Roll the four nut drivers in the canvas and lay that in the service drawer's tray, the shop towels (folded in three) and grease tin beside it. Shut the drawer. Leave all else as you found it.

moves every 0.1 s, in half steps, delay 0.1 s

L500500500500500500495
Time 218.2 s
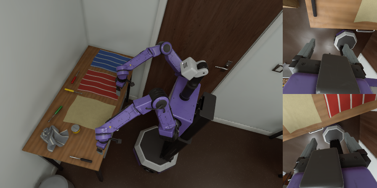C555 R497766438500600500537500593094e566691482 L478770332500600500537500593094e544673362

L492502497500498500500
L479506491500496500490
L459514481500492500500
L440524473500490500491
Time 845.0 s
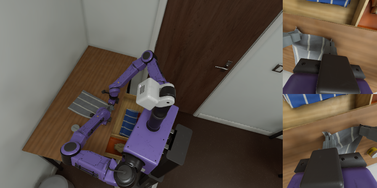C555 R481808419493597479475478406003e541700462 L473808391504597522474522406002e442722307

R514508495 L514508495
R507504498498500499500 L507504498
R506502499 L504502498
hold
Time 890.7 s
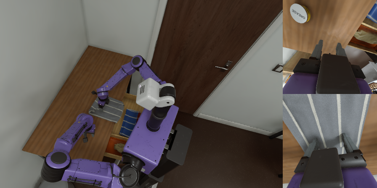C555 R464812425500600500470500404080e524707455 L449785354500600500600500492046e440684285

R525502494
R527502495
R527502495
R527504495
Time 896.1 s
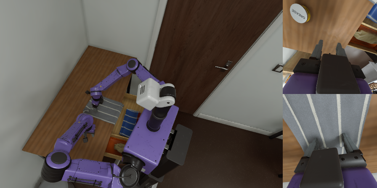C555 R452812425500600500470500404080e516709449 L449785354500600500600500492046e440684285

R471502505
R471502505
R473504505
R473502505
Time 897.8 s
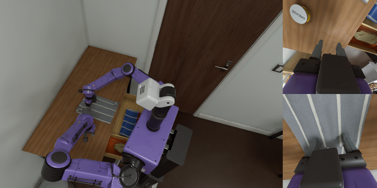C555 R439812427500600500471500404077e509713443 L449785355500600500600500492046e440684285

R508464506497500500500 L507510536500506500500e497520533
R514462508496498499497 L507512543500506500500
R517462511494500501500 L506516551500506500500
R521470512494500501497 L507518556500506500500
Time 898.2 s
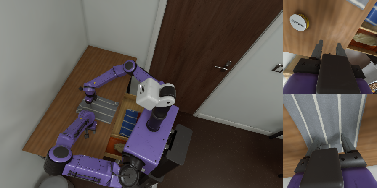C555 R440806428500600498471498404071e511709445 L450787362500600500599500488046e440687291

R526478513493500502500 L509520560500506500500
R533486513492498501497 L510522561500508500500
R547490514492498501500 L509524566502508501500e510536559
R560494517489500501497 L509528573502508501500
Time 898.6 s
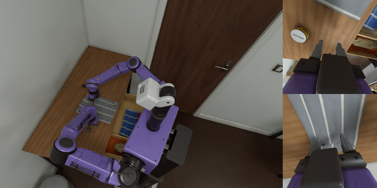C555 R445802430498600494472494404065e517707450 L451791373500600499599500484046e441691301

R578496518486500502500 L510532579502508501500
R586498519485498503497 L510534581502508501500
R593498517485498503500 L510534579502508501500
R594498516483498502497 L509534573503508500500e527556557
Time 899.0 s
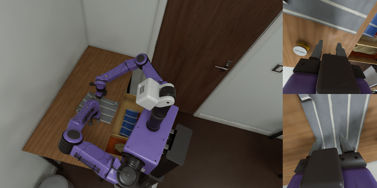C555 R459801434496599486472485405059e530705458 L453797387500600499598500479046e445699314

R588498511483498502500 L508532562503508500500
R581498507485498503497 L506532551503506500500
R573502501485498503500 L505530542502506501500
R570504499485498503497 L504530537500506500500
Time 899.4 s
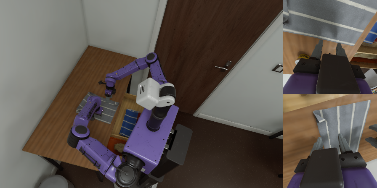C555 R475801436494597476474476407053e548706464 L454803398501600500597499474046e450708323

R564506497486498505500 L502528530
R555508498488498503497 L503526522502504501500
R537508498492498504500 L502524514
R521508499494498501497 L501522506502502501500
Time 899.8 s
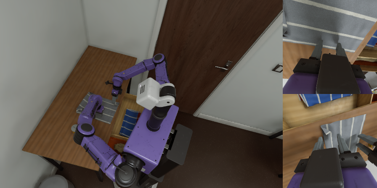C555 R486802436491594468476467409047e562708465 L455808403501600500596499471046e455714329

R511508499 L499518502
R506508499498500499497 L497516500
R503508500 L498514499
R503506500500500500497 L500510500
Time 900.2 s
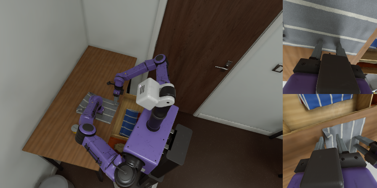C555 R488803435491594466476465409041e564709465 L455812404500600500596500471046e456716330

L500506500
R501502498502500501497
hold
R500500500500500500497
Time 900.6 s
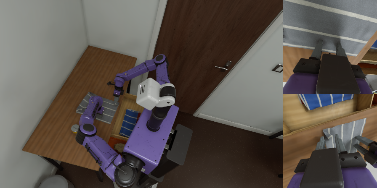C555 R489804435491594467477466409035e564709465 L455812404500600500596500471046e456717330

R499500502
R499500502500500500497
hold
R500500500500500500497
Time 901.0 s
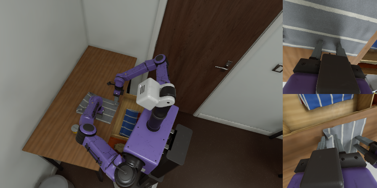C555 R488804435491594467477466409029e564709465 L455812404500600500596500471046e456717330

hold
R500500500500500500497
hold
R500500500500500500497
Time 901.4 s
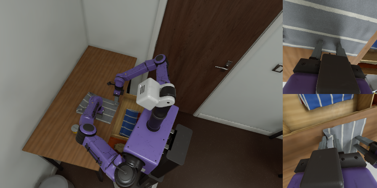C555 R489804435491594467477466409023e564709465 L455812404500600500596500471046e456717330

hold
R500500500500500500497
hold
R500500500500500500497
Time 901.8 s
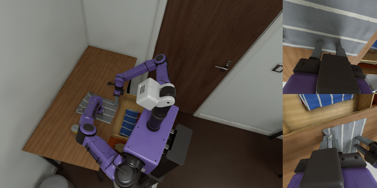C555 R489804435491594467477466409017e564709465 L455812404500600500596500471046e456717330

hold
R500500500500500500497
hold
R498500499500500500497
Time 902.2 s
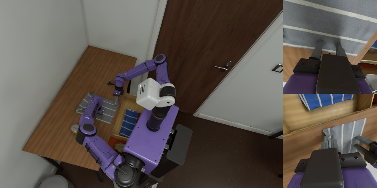C555 R489804435491594467477466409011e564709465 L455812404500600500596500471046e456717330

hold
R497500500500500500497
R499500502
R500500500501500498506
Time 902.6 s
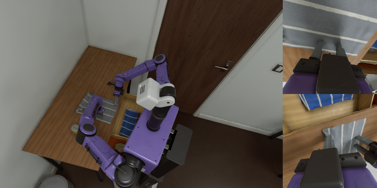C555 R488804435491594467477466409000e564709465 L455812404500600500596500471046e456717330

R500498500501498498500
R500498500503496500509
R500498500507490501500
R501498498510486503512
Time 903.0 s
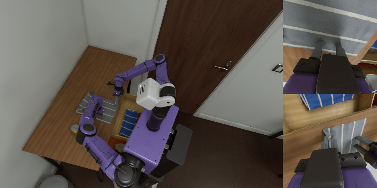C555 R488804435492594468478467408011e564709465 L455812404500600500596500471046e456717330

R500496500513480503500
R498496499516476502510
R498496499519472502500
R498498499519470502506
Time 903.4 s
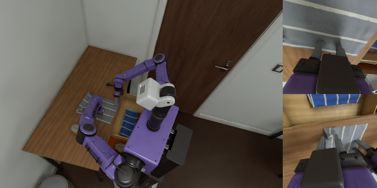C555 R488803435494597475491475404033e563708465 L455812404500600500596500471046e456717330

R498498499519468502500
R498498499517468501504
R498500499517466501500
R500500500518464499500
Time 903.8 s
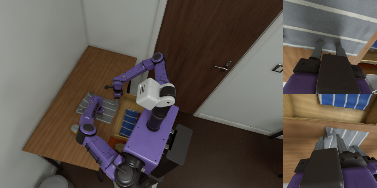C555 R488803435497599486510486402043e559706465 L455812404500600500596500471046e456717330

R498502499518462499500
R498502499517462498503
R498504499514466498500
R498504499511474499500
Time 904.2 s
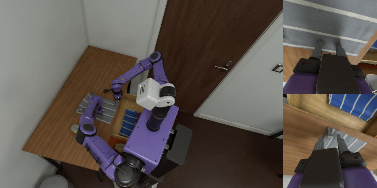C555 R488803435500600496533497406046e555704464 L455812404500600500596500471046e456717330

R500506500
R500508500503494500500
R499508502
R500510500
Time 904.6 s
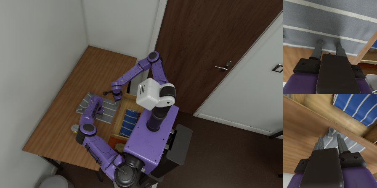C555 R488804435500600500542500409046e552703464 L455812404500600500596500471046e456717330

R500512500
R500514500
R500514500
R500514500
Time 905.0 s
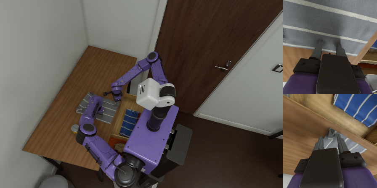C555 R488806435500600500542500409046e551703464 L455812404500600500596500471046e456717330

R500512500
R500510500
R500508500
hold
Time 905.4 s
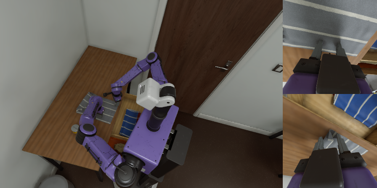C555 R488809435500600500542500409046e550704464 L455812404500600500596500471046e456717330

hold
hold
R500500500500500500494
R498500499500500500485
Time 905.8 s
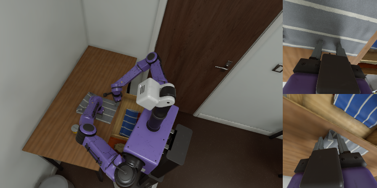C555 R488809435500600500542500409042e549705464 L455812404500600500596500471046e456717330

hold
R498500499500498500491
hold
R501500498
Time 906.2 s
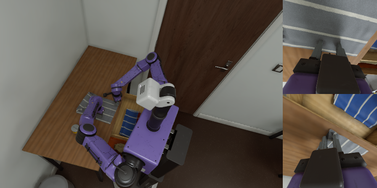C555 R488809435500600500542500409022e549705464 L455812404500600500596500471046e456717330

hold
R501500498498500499492
hold
hold
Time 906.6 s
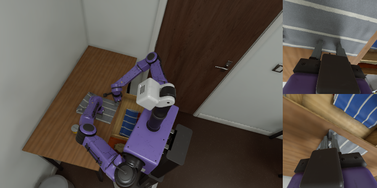C555 R488809434500600500543500410014e549704464 L455812404500600500596500471046e456717330

hold
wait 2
R500500500500500500494
hold
hold
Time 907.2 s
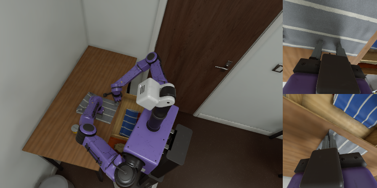C555 R488809434500600500543499410006e549705464 L455812404500600500596500471046e456717330

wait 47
R500500497500500500495
hold
hold
hold
hold
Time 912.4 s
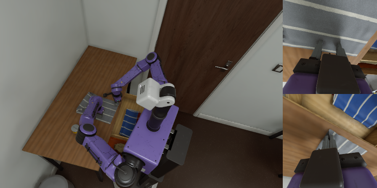C555 R488809434500600500543499410002e549705464 L455812404500600500596500471046e456717330

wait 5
R500500500500502500500
R502496501500504500500
R502492501500508500500
R500486503499510502500
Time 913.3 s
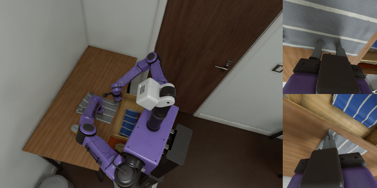C555 R488809434500600500541500409002e549704464 L455812404500600500596500471046e456717330

R500482503496516502500
R500478503496520502500
R500474503494524501500
R502472504494528501500
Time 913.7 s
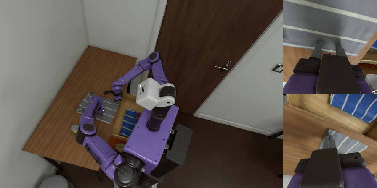C555 R489805435499600498532498405002e553704464 L455812404500600500596500471046e456717330

R501472506493530499500
R502472507493532499500
R502474507493532499500
R503474505492534497500
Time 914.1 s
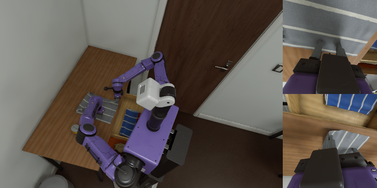C555 R489800436498600494513494401002e558704465 L455812404500600500596500471046e456717330

R503472505492536497500
R504472508492538497500
R504472508490540497500
R505472509490540497500
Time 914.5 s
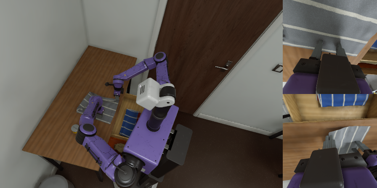C555 R490795437498599490490489401002e563704465 L455812404500600500596500471046e456717330

R505472509488542496500
R505476509489540494500
R505482509489538494500
R505488509490536497500
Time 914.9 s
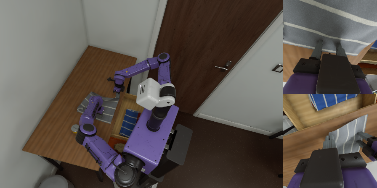C555 R491790439496599483465483408002e568704464 L455812404500600500596500471046e456717330

R507496511490534500500
R507504511490530503500
R507510511488530506500
R507516511488528509500
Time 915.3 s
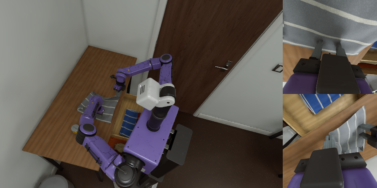C555 R492790440492597478447477418002e573706464 L455812404500600500596500471046e456717330

R507520513489528514500
R507524513490528515500
R507526513491526518500
R507526511491524518500
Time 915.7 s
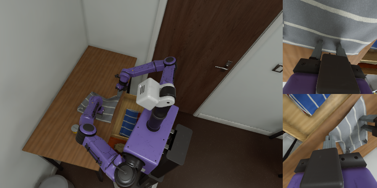C555 R493793443480594474436467431002e581710462 L455812404500600500596500471046e456717330

R507526511489522517500
R505526509490520515500
R504526508492518514500
R502524507493514512500
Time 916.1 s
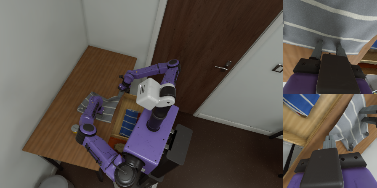C555 R494798444467590472431456442002e588713459 L455812404500600500596500471046e456717330

R501522506493512509500
R501524506493512509500
R501524506494512508500
R502524504494510508500
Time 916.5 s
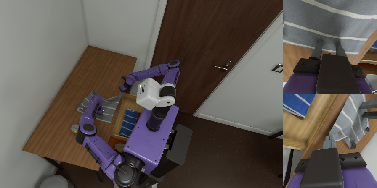C555 R494803445459586471430449450002e590714458 L455812404500600500596500471046e456717330

R502522504495508509500
R500522503497506508500
R500518503498506506500
R499514502498504503500
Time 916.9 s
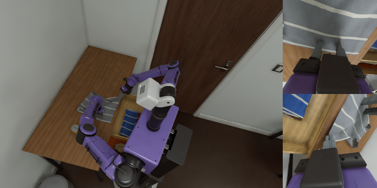C555 R495807446453583470430445455002e590714458 L455812404500600500596500471046e456717330

R499510502498502503500
R499506502
R500504500
hold
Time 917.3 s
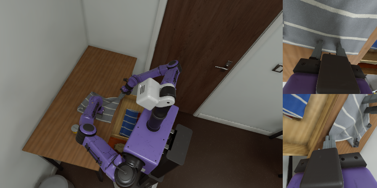C555 R495808446451582470431443456002e589714459 L455812404500600500596500471046e456717330

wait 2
L501502498
L502502497500498500500
L504502495
L508502493500494500500
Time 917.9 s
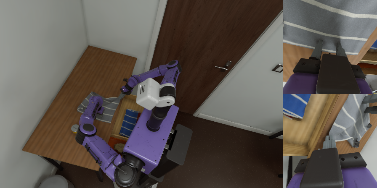C555 R495809446451582470431443456002e589714459 L455812404500600500596500471046e456717330

L511502489500492500500
L515502487500490500500
L517502485500490500500
L518502484498490499500
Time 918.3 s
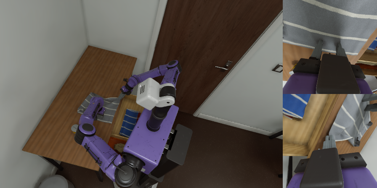C555 R495809446451582470431443456002e589714459 L457812402500600500597500476046e455715329

L521502483498488499500
L521502483500488500500
L521502483500488500500
L520502485500488500500
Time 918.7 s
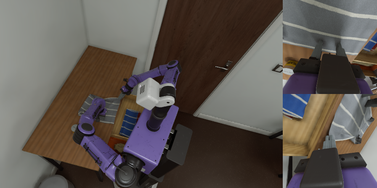C555 R495809446451582470431443456002e589714459 L461812399500600500599500483046e455713329

L521502486498488499500
L521502486500488500500
L521502486500488500500
L521502486500488500500
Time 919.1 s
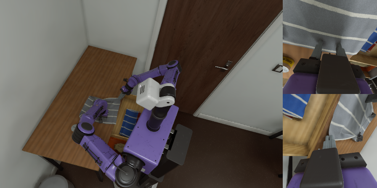C555 R495809446451582470431443456002e589714459 L464812397500600500600500491046e454710328

L520502488498488499500
L517502491498490499500
L513502493
L511502496500496500500
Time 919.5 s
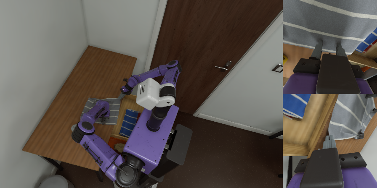C555 R495809446451582470431443456002e589714459 L467812395500600500600500497046e454708329

hold
L504502498
hold
hold
hold
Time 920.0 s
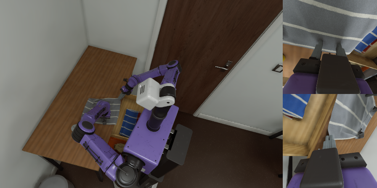C555 R495809446451582470431443456002e589714459 L468812395500600500600500499046e455707329

hold
R498500499
R497498498500500500510
R495498496500500500506
R495498496
R495498496500500500507
R495496496500500500512
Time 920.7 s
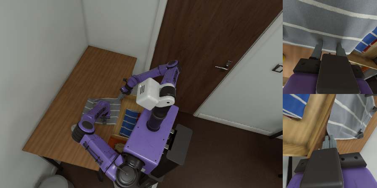C555 R494808446451582470431443456005e588714459 L468812395500600500600500499046e455707329

R495494496
R496492499500500500503
R497490500
R502488501
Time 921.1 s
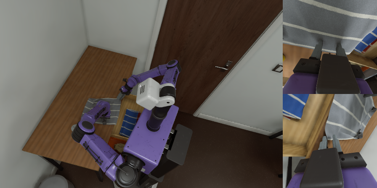C555 R493808445452582470431443456020e588713459 L468812395500600500600500499046e455707329

R506484502
R509478505500500500504
R512474507
R512472507
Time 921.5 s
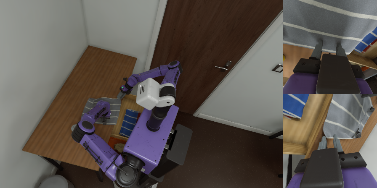C555 R494805446451582470431443456024e591714458 L468812395500600500600500499046e455707329

R512474507
R508478506500500500504
R502484504501498498500
R496488502502492497503
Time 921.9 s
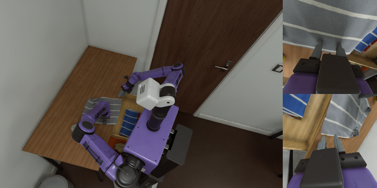C555 R496800447451582470431443456028e597716455 L468812395500600500600500499046e455707329

R490490500505486494500
R487490500507480491504
R483492502510474487500
R479492501512470484504
